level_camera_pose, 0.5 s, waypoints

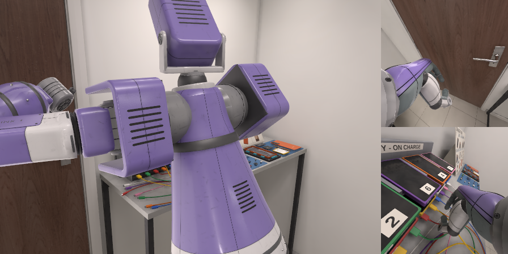R -121 498 1184, -12 99 10, 69 1 72, 9, tips 17 30 106, 18 64 108, 7 44 74, -10 40 66. L -438 295 793, 3 94 34, 100 0 -9, 12, tips 18 -28 106, 18 -66 108, 6 -44 74, -10 -40 66. Base. Camera 1428, 0 27 96, 100 -1 0
R470624546488599510569501572009t500500500i500500500m500500500r500500500 L391574448503594534600500491012t500500500i500500500m500500500r500500500 B500500500

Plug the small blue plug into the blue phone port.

R470626513480598502518502598009t500499500r500500499 L391574448503594534600500491013t500500501i500500499
